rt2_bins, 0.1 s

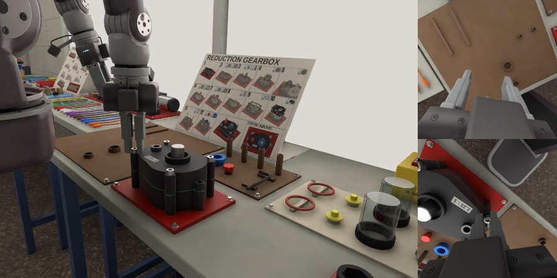R 286 -111 978, 0 0 -100, -76 65 0, 12. L 374 192 1047, 25 -17 -95, -59 -80 -1, 57. Base. Camera 13 -607 1168, 66 69 -30, 73 -69 3

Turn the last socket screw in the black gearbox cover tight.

0 127 128 128 128 128 118 255 128 128 128 128 128 128 101 128 128 128
